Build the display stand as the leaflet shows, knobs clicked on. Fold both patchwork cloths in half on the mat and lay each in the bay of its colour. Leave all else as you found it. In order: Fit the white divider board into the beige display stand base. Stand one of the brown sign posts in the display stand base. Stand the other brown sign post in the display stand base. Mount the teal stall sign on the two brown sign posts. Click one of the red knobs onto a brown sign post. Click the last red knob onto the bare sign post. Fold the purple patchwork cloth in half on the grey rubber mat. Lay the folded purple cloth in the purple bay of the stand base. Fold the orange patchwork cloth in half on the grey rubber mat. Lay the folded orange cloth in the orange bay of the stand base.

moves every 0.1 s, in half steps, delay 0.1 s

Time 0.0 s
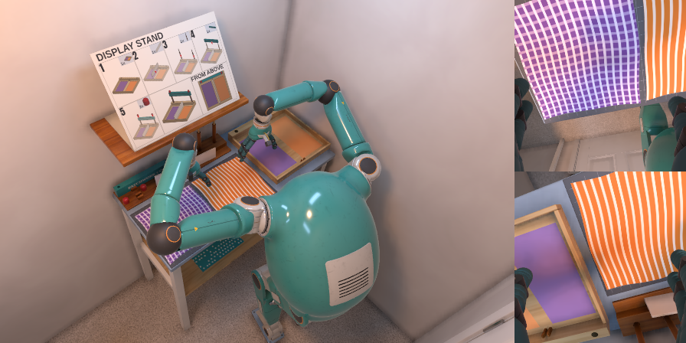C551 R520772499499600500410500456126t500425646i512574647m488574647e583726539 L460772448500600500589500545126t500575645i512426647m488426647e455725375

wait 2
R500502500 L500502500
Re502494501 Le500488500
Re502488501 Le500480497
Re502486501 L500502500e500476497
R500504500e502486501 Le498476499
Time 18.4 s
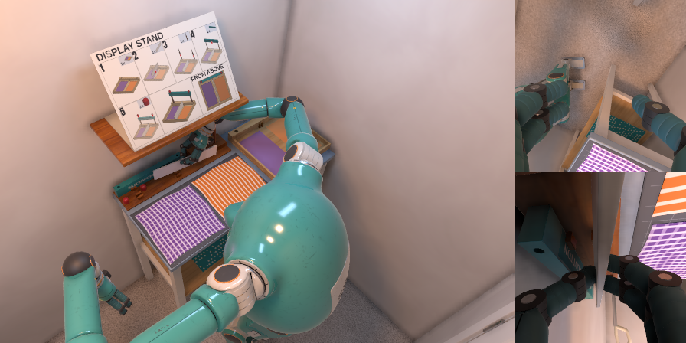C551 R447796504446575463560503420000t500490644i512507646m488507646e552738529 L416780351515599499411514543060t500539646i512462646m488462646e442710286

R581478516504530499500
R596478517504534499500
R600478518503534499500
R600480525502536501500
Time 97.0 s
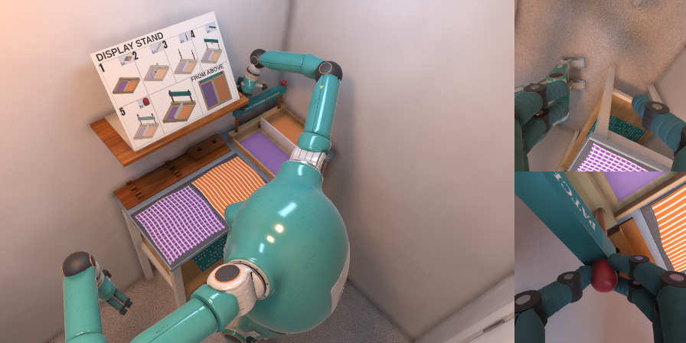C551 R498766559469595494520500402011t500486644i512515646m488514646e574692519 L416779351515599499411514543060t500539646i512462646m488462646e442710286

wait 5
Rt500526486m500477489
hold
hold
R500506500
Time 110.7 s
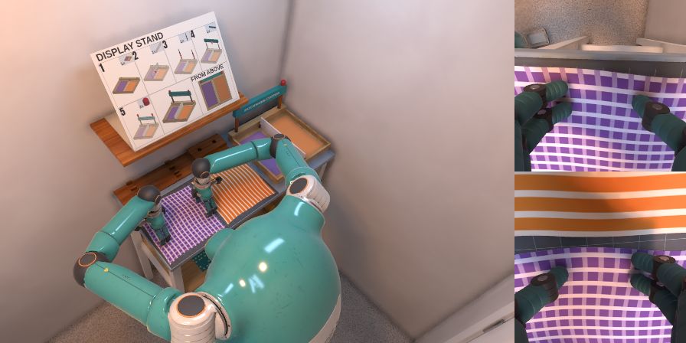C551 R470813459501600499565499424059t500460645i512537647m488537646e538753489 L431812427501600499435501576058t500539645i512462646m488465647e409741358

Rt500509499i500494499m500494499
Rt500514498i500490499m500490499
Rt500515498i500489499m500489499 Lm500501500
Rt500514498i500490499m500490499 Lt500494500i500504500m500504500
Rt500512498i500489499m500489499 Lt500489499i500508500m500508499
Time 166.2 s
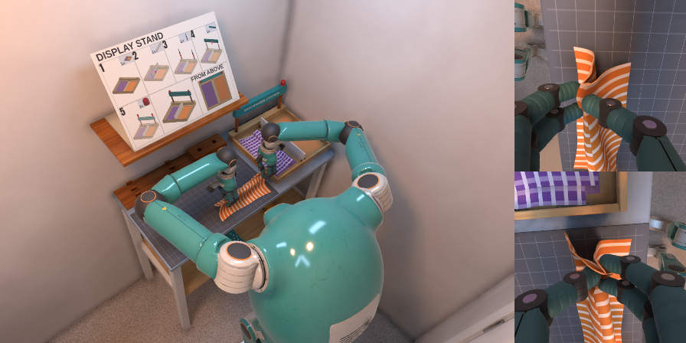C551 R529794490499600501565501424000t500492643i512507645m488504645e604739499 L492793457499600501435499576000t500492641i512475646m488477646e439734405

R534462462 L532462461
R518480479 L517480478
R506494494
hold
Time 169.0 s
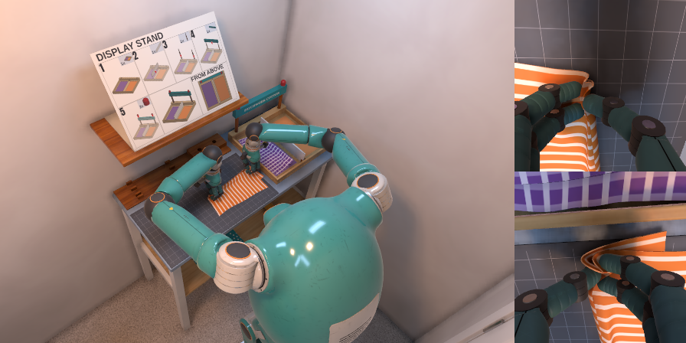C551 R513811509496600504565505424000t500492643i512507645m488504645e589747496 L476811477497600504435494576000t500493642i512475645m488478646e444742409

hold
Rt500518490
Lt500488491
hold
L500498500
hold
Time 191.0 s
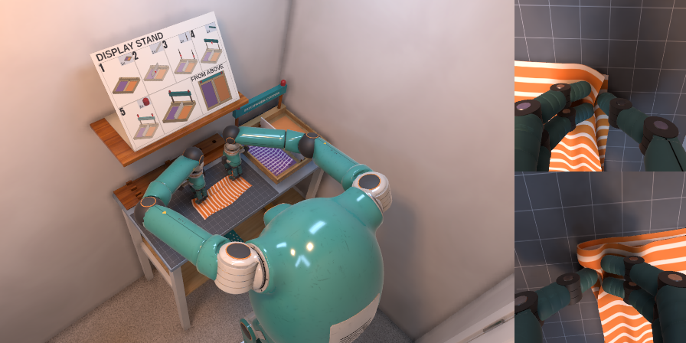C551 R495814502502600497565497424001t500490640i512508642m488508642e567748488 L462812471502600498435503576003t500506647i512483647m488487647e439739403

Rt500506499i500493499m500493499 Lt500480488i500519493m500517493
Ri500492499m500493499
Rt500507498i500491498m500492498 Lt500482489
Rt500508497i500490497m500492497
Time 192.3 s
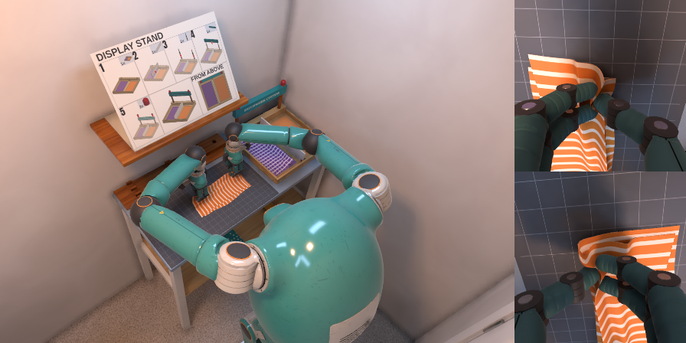C551 R496807501499600500565500424000t500490642i512504644m488505645e570745490 L464807469500600501436499576000t500503645i512490645m488491646e437736401

hold
Ri500490495m500489495
Rt500513494i500489495
Rm500488495
R502504501 L501504498
Rt500514494
R501504498m500488494 L500504500
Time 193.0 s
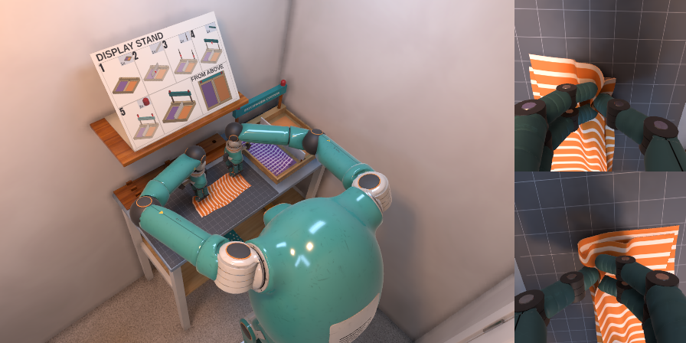C551 R496807501500600500565500424000t500490643i512503645m488504645e570746491 L464807469500600500435500576000t500503645i512490645m488491646e437736401

Ri500488494
R500502500
hold
R500500500 L501500498
R506488494507498504500 L506488494506498506500
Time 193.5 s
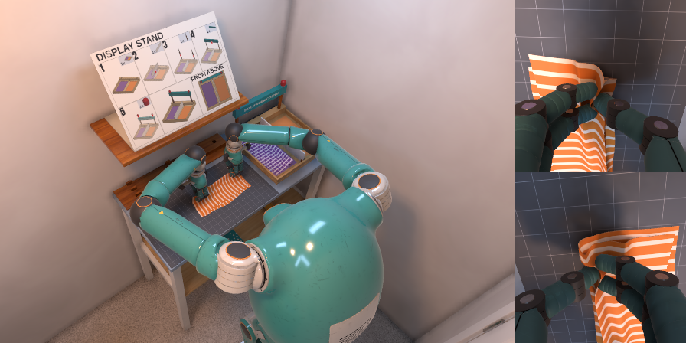C551 R496808501500600500565500424000t500490643i512504645m488504646e570746491 L464807469500600500435500576000t500503645i512490645m488491646e437736401

R511474490514496511500 L509474489513494513500
R513466487518494516500e549484524 L513466487518492516500
R512462484518492516500 L514464485518492516500
R506456480516492515500 L506458480518494516500
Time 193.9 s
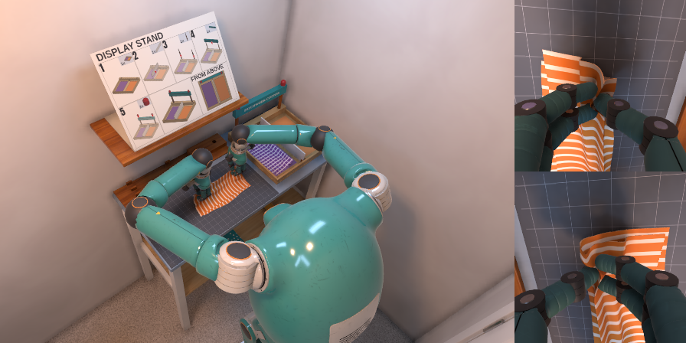C551 R498802499490599511567514427000t500490644i512503645m488504646e577744494 L466801467490599511433486573000t500503645i512490645m488491646e434733398

R491450473517492511500 L494452472517496514500
R465446461513494501500 L469448459512500508500e471458446
R440442449507496493500 L445442448506504502500
R427440444505496489500 L432440442506506499500
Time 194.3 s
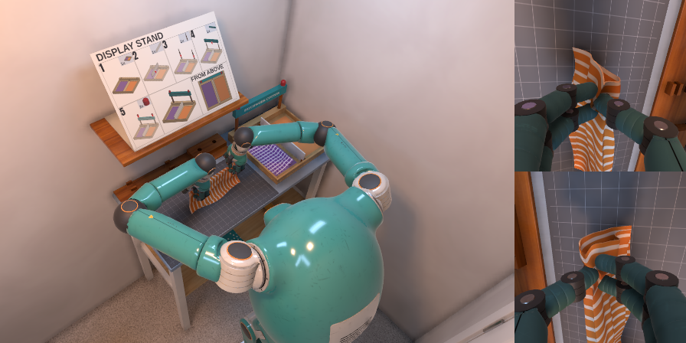C551 R493790492484597521570526433000t500490644i512503645m488504646e578739495 L462790460481596521434472569000t500503645i512490645m488491646e429727390

R424442441504496486500 L431442441504506498500
R425440442504496486500 L432440442504506498500
R429442445506496487500 L436442445503506499500
R439452454504496491500 L445452453501504498500
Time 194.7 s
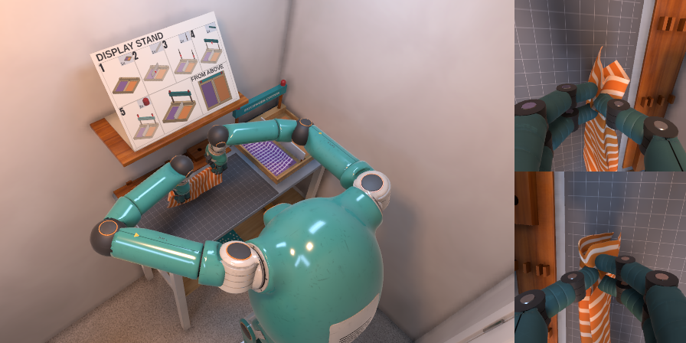C551 R475775478495597524574520436000t500490644i512503645m488504646e551727482 L445775446484595526437470571000t500503645i512490645m488491646e422715364

R455464466503498492500 L458464466501504498500
R476482482 L478482483
hold
R501500503
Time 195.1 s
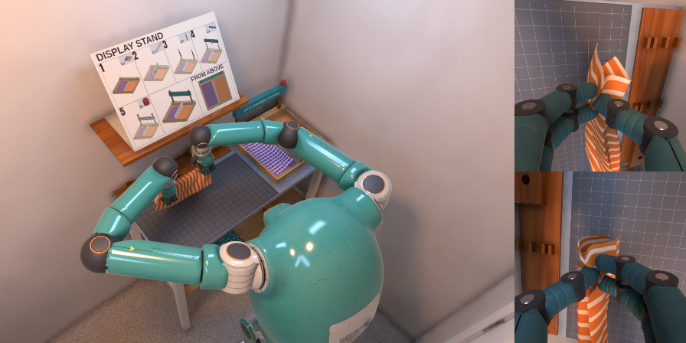C551 R469770473498597525576518437000t500490644i512503645m488504646e543723475 L440770441485595527438470573000t500503645i512490645m488491646e422711355

hold
hold
hold
R499500502 L500500500
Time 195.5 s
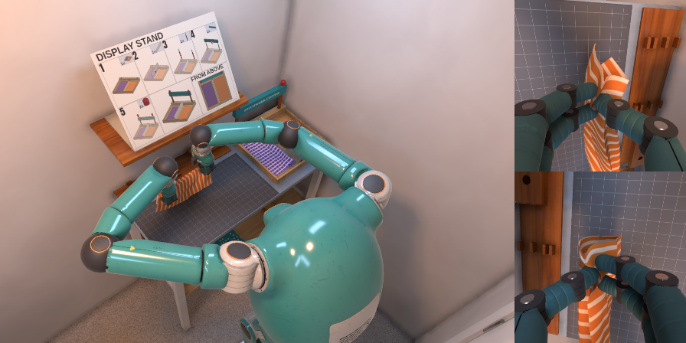C551 R469770473498597525576518437000t500490644i512503645m488504646e543723475 L440770441485595527438470572000t500503645i512490645m488491646e423711356

R499498502 L500498500
hold
hold
hold
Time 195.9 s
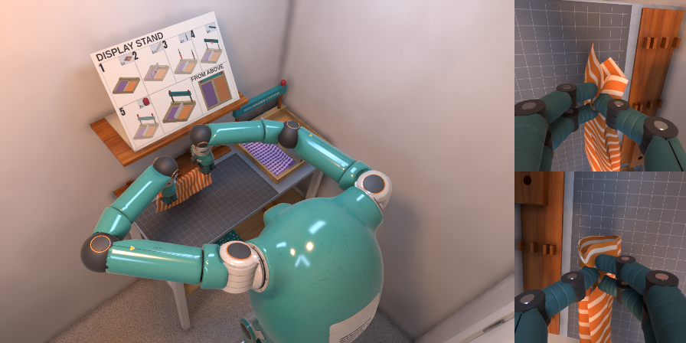C551 R469770473498597525576518437000t500490644i512503645m488504646e543722475 L440770441485595527438470572000t500503645i512490645m488491646e422711356

hold
hold
hold
hold
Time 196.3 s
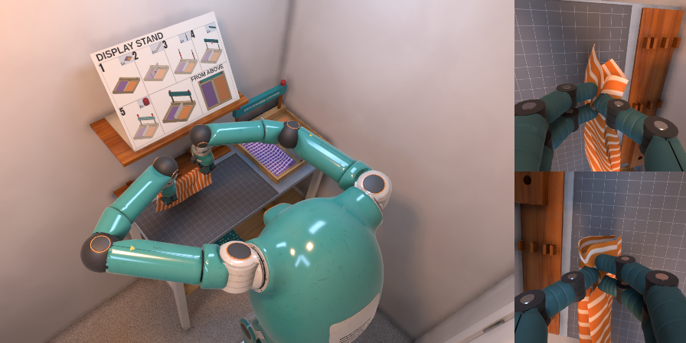C551 R469770473498597525576518437000t500490644i512503645m488504646e543722475 L440770441485595527438470572000t500503645i512490645m488491646e423711356

hold
hold
hold
hold
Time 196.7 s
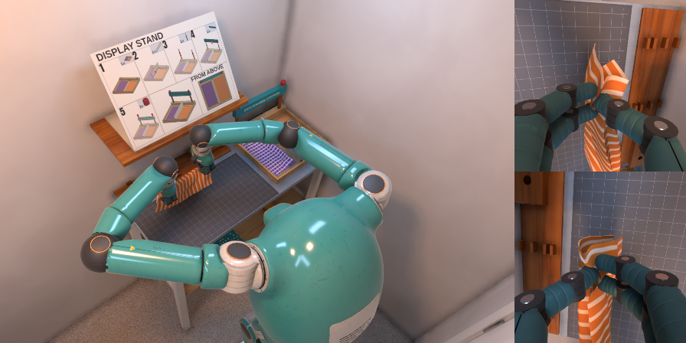C551 R469770473498597525576518437000t500490644i512503645m488504646e543722475 L440770441485595527438470572000t500503645i512490645m488491646e423711356

hold
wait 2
B500499497
B500495489
B499490478
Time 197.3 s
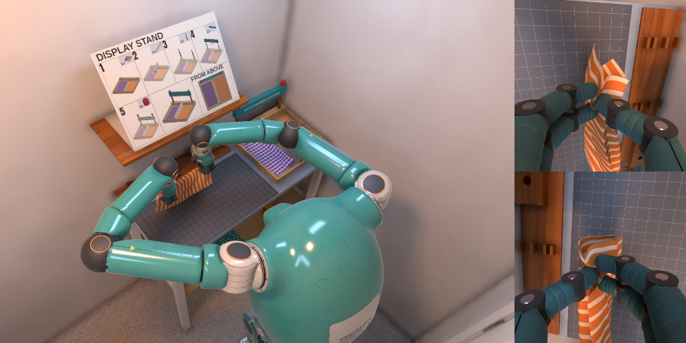C551 R469770474498597525575518437000t500490644i512503645m488504646e543722475 L440770441485595527438470573000t500503645i512490645m488491646e423711356

B499484465
B499479453
B498475444
B497472436
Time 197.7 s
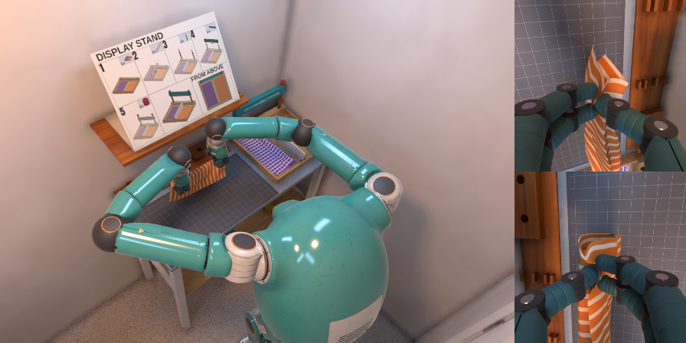C551 R488770487501597526567518428000t500490644i512503645m488504646e566722480 L455770459488595528448470580000t500503645i512490645m488491646e429711380

B497469430
Rt500514493 B497467426
B497467425
L500500500 B497468426
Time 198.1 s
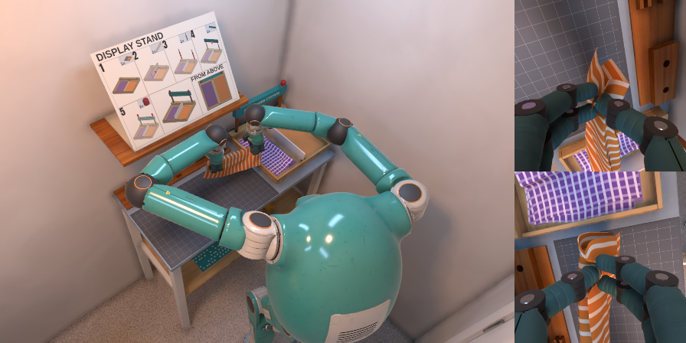C551 R521770504506597525552518417000t500490644i512503645m488504646e592722483 L483770482494595530463470588000t500503644i512490645m488491646e440711406

B497469429
B497471435
B497474442
B498478450
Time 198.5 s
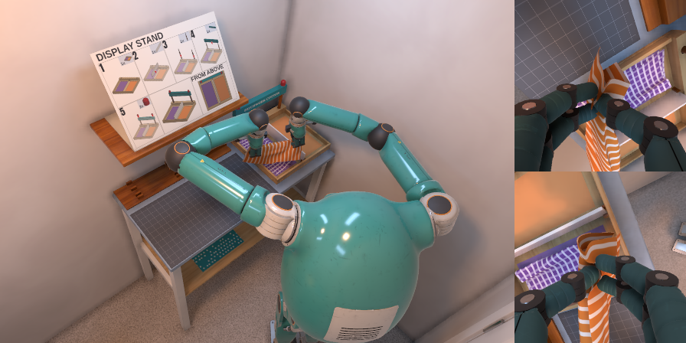C551 R561770515511597523533518407000t500490643i512503645m488504646e626722479 L520770502500595531483470594000t500503644i512490645m488491646e461711437

B499483460
B499488472
B500493485
hold
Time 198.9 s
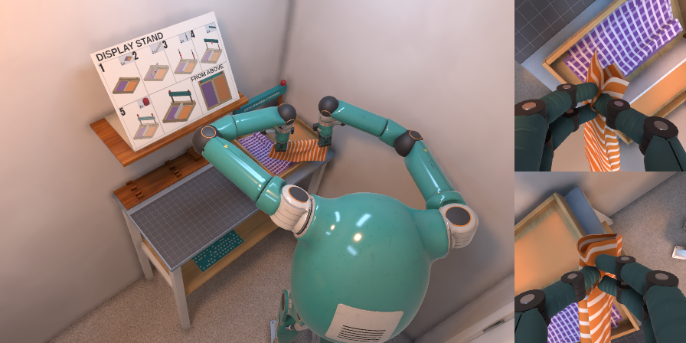C551 R586770517513597521521518404000t500490643i512503645m488504646e645722473 L543770509504595530495470595000t500503644i512490645m488491646e477711452

hold
hold
hold
R502500500
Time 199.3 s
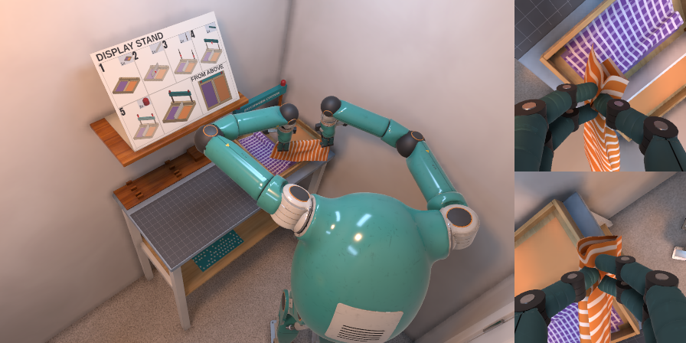C551 R587770517514597521521518404000t500490643i512503645m488504646e646722472 L544770510505595530496470595000t500503644i512490645m488491646e478711453

hold
hold
hold
hold
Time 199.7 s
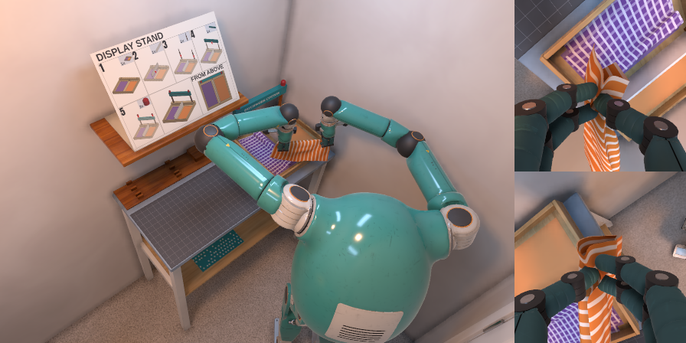C551 R587770517514597521521518404000t500490643i512503645m488504646e646722472 L544770510505595530496470595000t500503644i512490645m488491646e478711453

hold
hold
hold
hold
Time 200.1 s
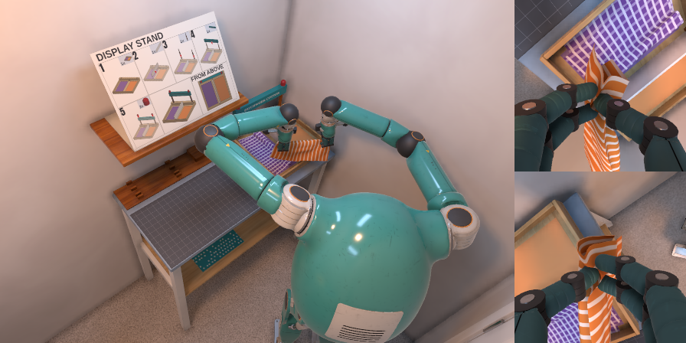C551 R587770517514597521521518404000t500490643i512503645m488504646e646723472 L544770510505595530496470595000t500503644i512490645m488491646e478711453

hold
hold
hold
hold
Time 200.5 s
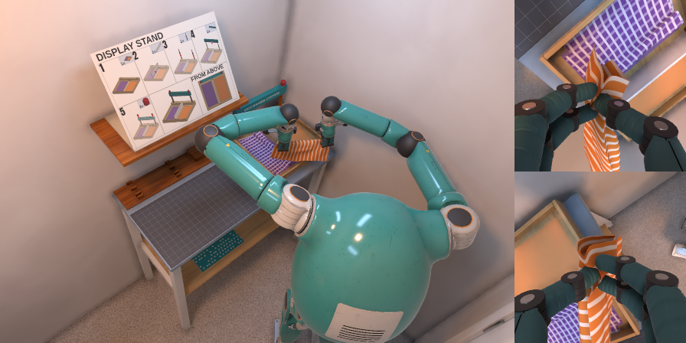C551 R587770517514597521521518404000t500490643i512503645m488504646e646723472 L544770510505595530496470595000t500503644i512490645m488491646e478711453

hold
hold
hold
R486502503501510506500 L492502519497510508500
R473504507503522512500 L484504538494522517500
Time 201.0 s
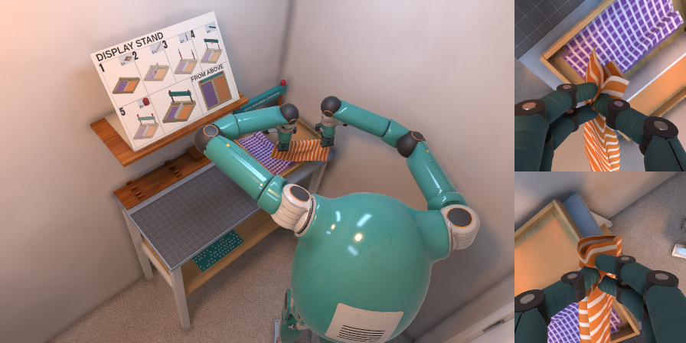C551 R587770517514597521519519404000t500490643i512503645m488504646e646722472 L544770510504595530497470595000t500503644i512490645m488491646e478711453

R465506509506528518500 L479506552492530521500
R459506508506532520500 L478506558490534525500
R457506508506534522500 L476506561491534527500
R455506508506534522500 L474506561491534527500
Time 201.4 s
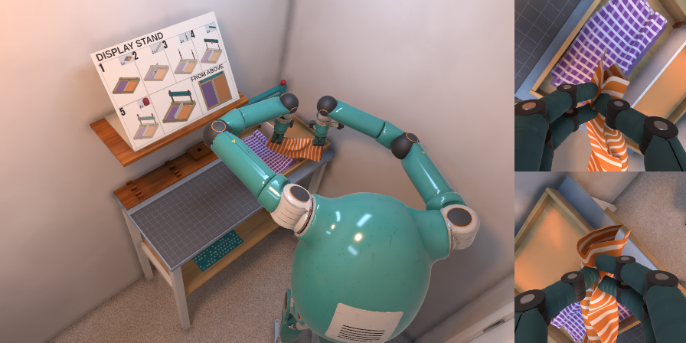C551 R578771519506597523495523403000t500490643i512503645m488504645e642724472 L539771522494597523524479595000t500503644i512490645m488491646e483713460

R457508510504534522500 L476506561491536527500
R457508510506534520500 L476508561491536527500
R457508508506534520500 L476506563491536527500
R457506508506534522500t500514493 L474506561491536527500
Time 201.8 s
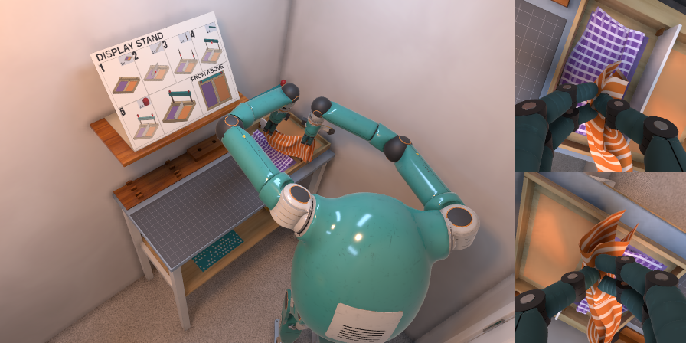C551 R567773521496596527463523410000t500490643i512503645m488504645e635727470 L532773537479596519554496584000t500503644i512490645m488491646e495715470

R457506510506534522500 L474506561491536529500
R457508510506534522500 L476508561491536529500
R459510512506534522500 L480510564493536527500
R468514517506534520500m500488494 L486514568496534522500
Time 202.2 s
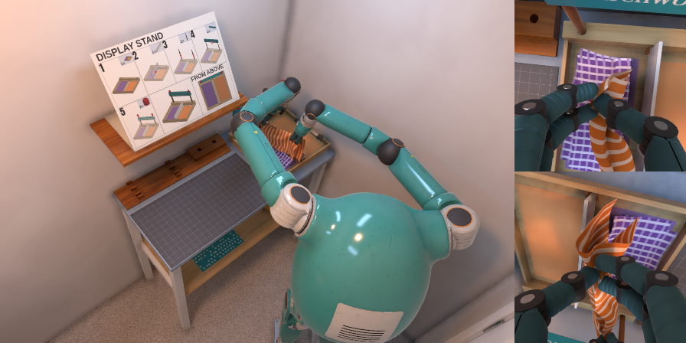C551 R559774523489594532440519422000t500490643i512503645m488504645e631729468 L527774549466592519572513568000t500502644i512490645m488491646e504716475

R499524530505524514500 L508524566503522512500
R528534543507514507500 L534532563512512501500
R549540550506506501500 L550540557519504492500
R555540549506502499500 L553542549523498488500
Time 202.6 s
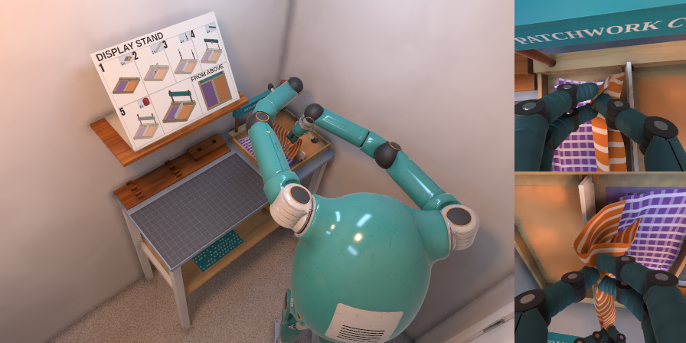C551 R560780531486592538427516434000t500490643i512503645m488504645e630732467 L531780563464589528580515558000t500502644i512490645m488491646e517720481

R550542541506500497500 L546544542525494484500
R544542536506500497500 L540542536524494482500
R537540533506500497500 L535542533524494480500
R537540531506500497500 L533542533524494480500
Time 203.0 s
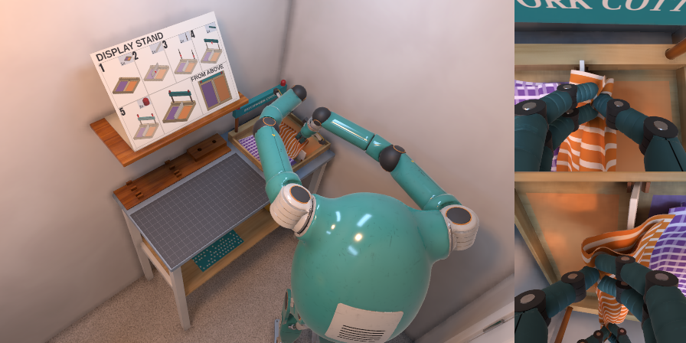C551 R570789540488590542427520435000t500490643i512503645m488504645e635737468 L541789573473587542578494562000t500502644i512490645m488491646e523727482

R537542529506500497500 L533546531522494480500
R535544529506500497500 L531546531520494482500
R533542527 L529544529517496484500
R528540523504500498500 L527542526513496487500
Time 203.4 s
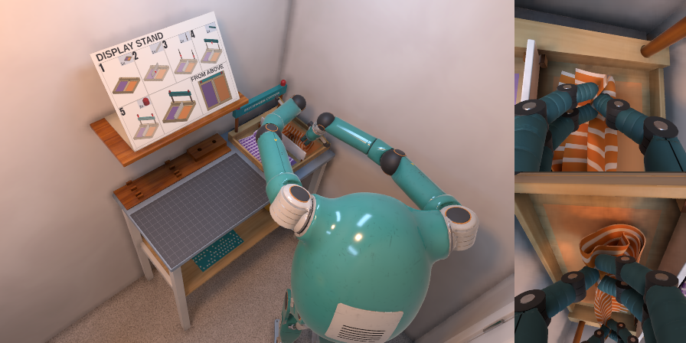C551 R578799547489589545427524436000t500490643i512503645m488504645e638742468 L549799580483583554573473563000t500502644i512490645m488491646e526735482

R526538522 L524538524511498489500
R524534520502500500500 L522534522509498491500
R515520511 L511522513506498495500
R504508502
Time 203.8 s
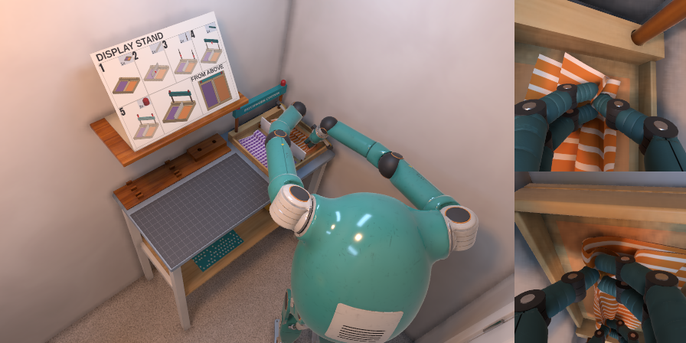C551 R584806552490588547427526436000t500490643i512503645m488504645e637745467 L554807585489580559569463563000t500502644i512490645m488491646e535742482

hold
L498502500
hold
L500502500500500500500
R500498498t500511495i500492496m500492496 L498500500t500488493i500509496m500510495
